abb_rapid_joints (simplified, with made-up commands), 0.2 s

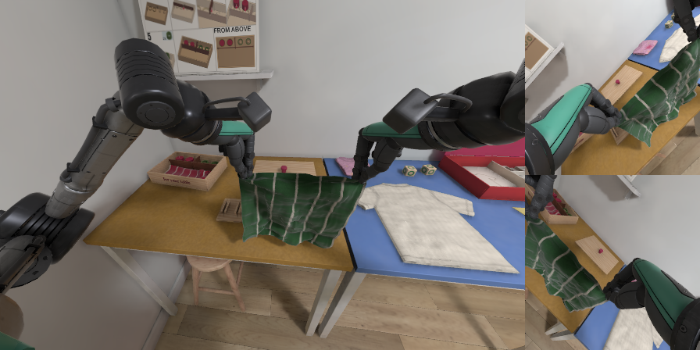R joints 84 50 -50 127 66 -87 45, 472 -89 287, 13 8 -99, 91 40 15, 0, tips 15 42 124, 24 48 125, 5 47 125, -10 43 56, -22 42 51. L joints 72 48 -34 135 57 -105 52, 446 137 287, 13 -2 -99, -98 17 -13, 0, tips 15 -41 125, 23 -47 125, 5 -48 126, -10 -43 56, -22 -42 51. Torso joints 207. Base. Head 14 26. Camera 165 22 491, 78 22 -58, 24 -97 -4
T_ROB_R: MoveAbsJ [84.1,50.0,-49.7,127.3,65.5,-86.5,45.0], v10, fine, tool0;
T_ROB_R: g_MoveTo 0.0;
T_ROB_R: Set_thumb [15.4,41.9,124.4];
T_ROB_R: Set_index [23.7,48.2,125.0];
T_ROB_R: Set_middle [5.1,46.6,125.3];
T_ROB_R: Set_ring [-9.8,43.4,55.6];
T_ROB_R: Set_little [-22.1,42.1,50.7];
T_ROB_L: MoveAbsJ [71.7,47.7,-34.4,135.0,57.2,-104.8,51.9], v10, fine, tool0;
T_ROB_L: g_MoveTo 0.0;
T_ROB_L: Set_thumb [14.8,-40.8,124.8];
T_ROB_L: Set_index [23.3,-46.9,124.5];
T_ROB_L: Set_middle [5.1,-48.0,125.5];
T_ROB_L: Set_ring [-10.0,-42.6,56.0];
T_ROB_L: Set_little [-21.7,-41.8,50.9];
Set_torso [206.7];
Set_base [0.0,0.0,0.0];
Set_head [14.0,26.2];

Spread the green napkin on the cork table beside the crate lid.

T_ROB_R: MoveAbsJ [80.7,51.7,-50.9,129.6,62.7,-84.1,45.8], v150, fine, tool0;
T_ROB_R: Set_thumb [18.3,68.1,112.1];
T_ROB_R: Set_index [19.0,35.4,119.5];
T_ROB_R: Set_middle [4.9,35.4,118.4];
T_ROB_R: Set_ring [-9.9,43.0,55.6];
T_ROB_R: Set_little [-21.8,42.0,51.0];
T_ROB_L: MoveAbsJ [67.3,49.9,-35.2,137.6,54.3,-101.7,52.6], v150, fine, tool0;
T_ROB_L: Set_thumb [18.5,-68.9,111.7];
T_ROB_L: Set_index [19.1,-34.5,118.8];
T_ROB_L: Set_middle [4.9,-35.5,117.7];
T_ROB_L: Set_ring [-10.5,-42.3,56.2];
T_ROB_L: Set_little [-21.3,-41.8,50.8];
Set_base [0.1,0.0,0.0];
